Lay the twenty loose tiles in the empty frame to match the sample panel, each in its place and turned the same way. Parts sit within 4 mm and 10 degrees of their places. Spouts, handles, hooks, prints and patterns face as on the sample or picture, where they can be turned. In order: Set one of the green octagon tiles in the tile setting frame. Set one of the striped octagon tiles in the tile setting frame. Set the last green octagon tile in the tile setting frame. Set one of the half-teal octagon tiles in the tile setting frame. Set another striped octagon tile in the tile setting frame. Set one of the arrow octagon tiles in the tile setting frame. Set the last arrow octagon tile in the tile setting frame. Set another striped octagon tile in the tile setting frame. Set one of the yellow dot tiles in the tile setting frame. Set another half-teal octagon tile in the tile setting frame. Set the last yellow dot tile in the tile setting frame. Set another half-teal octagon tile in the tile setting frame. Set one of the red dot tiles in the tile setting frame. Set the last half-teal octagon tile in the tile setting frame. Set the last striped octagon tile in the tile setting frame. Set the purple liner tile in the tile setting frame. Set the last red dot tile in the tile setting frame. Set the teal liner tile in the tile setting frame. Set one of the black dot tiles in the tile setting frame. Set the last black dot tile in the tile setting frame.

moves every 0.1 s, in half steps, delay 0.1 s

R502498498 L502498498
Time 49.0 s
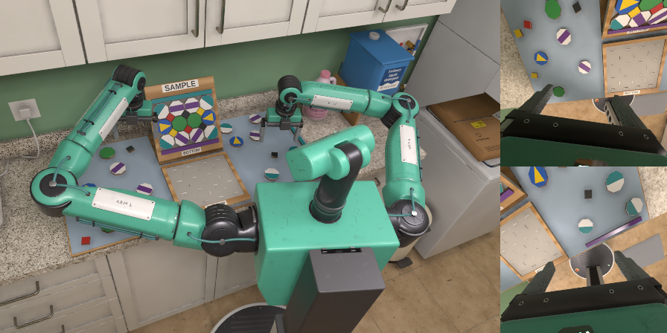C548 R545746508501600500599499510110e637701504 L427734487500600499599500510110e400700401

L504510498
L504532498e496520502
L502556498e494534503
L502578498e494540499
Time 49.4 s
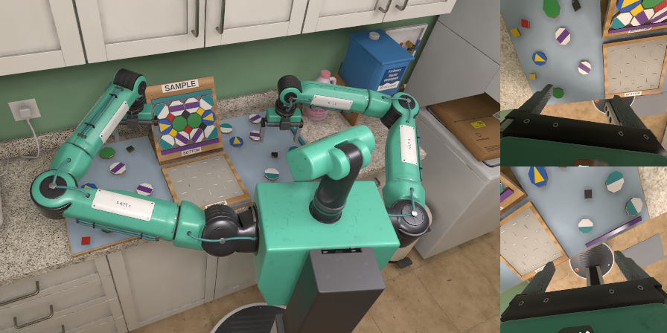C548 R545746508501600499599499510110e637701504 L427741487500600499599500510110e399705401

L502580498
L502568498
L504550498
L504532498
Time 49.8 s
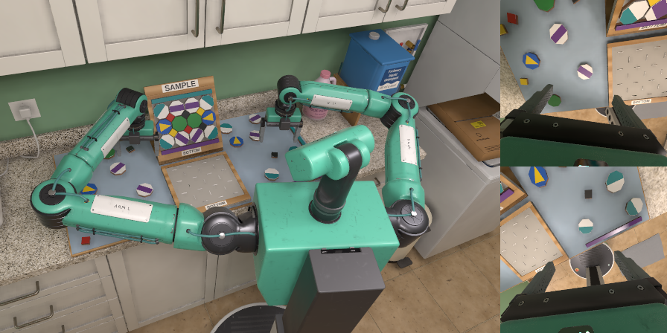C548 R545746508501600499599499510110e637701504 L427756487500600499599500510110e398710400

L502516498
hold
hold
hold
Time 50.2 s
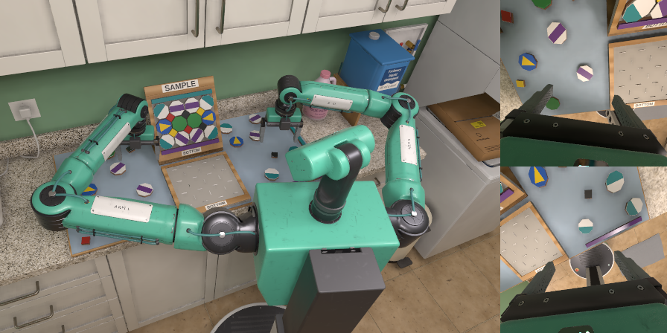C548 R545746508501600499599499510110e637701504 L427759487500600499599500510110e398711399

hold
L504496498
L505494495
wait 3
B500503504
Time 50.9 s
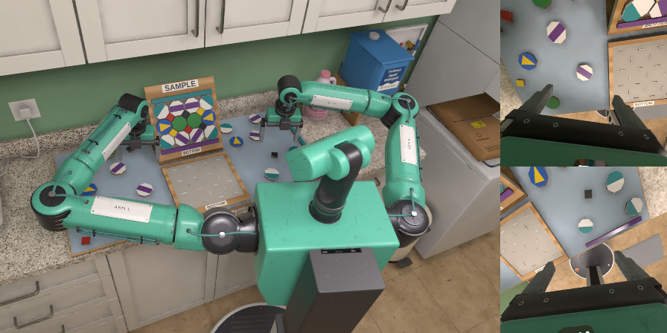C548 R545746508501600499599499510110e637701504 L428759487500600499599500510110e398711399

B501510517
B503520535
B504530550
B504536559
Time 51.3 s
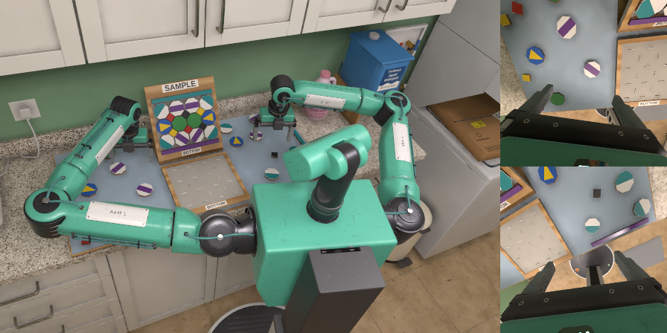C548 R536746507500600499599500516110e626701508 L419758480500600499599501515110e393711391

B504538562
B504536560
B503530552
R512498501 B502522538
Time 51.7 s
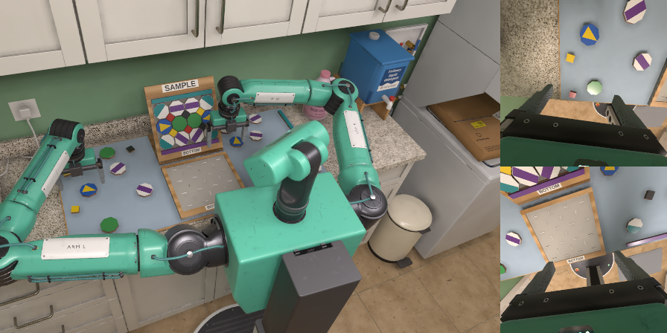C548 R495746499502600500594499533110e586701518 L386759451501600499594499533110e378712359

B501511520
hold
hold
hold
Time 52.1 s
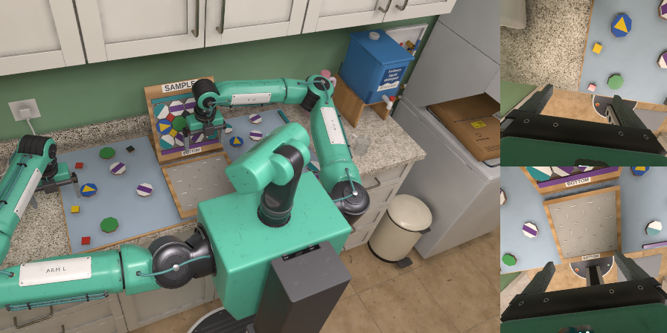C548 R482746494501600500592499540110e572701519 L376759438501600499592499540110e375711346

hold
hold
hold
hold
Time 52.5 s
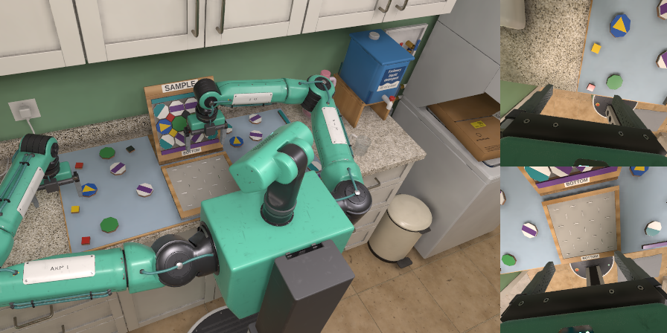C548 R482746494501600500592499540110e571701519 L376759438501600499592500540110e375711346

hold
hold
R504500502500500500460 L504500500500500500460
R512508513500502500460 L514514500500500500460
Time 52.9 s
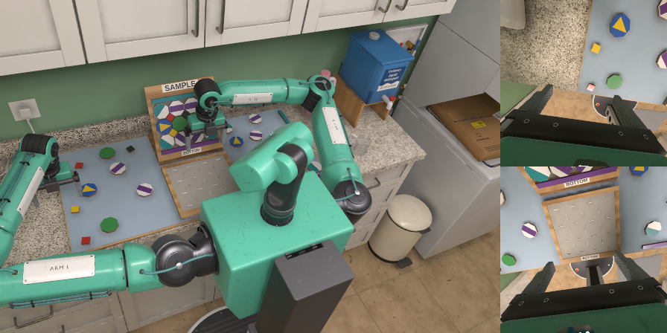C548 R483746494501600500592499540110e571701519 L377759439501600499592500540110e375711346

R524520529500506500460 L529530505500498500473
R538534550500510500479 L546548511
R551546568500512500500 L560562515500498500500e493508523
R560554581500514500500 L573574517e492508533
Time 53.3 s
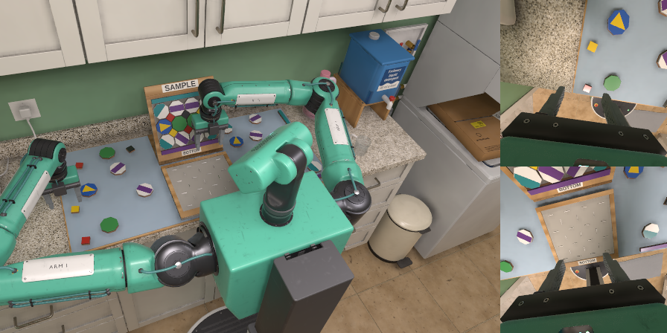C548 R488752503501600500594499535068e581706521 L384767440501600499591500541069e374712349

R563556587502516500500 L579580519502498500500
R563556589502516502500 L575572517502496500500
R565554589500516500500 L566564514
R565552589500516500500e556528497 L554552510500498500500
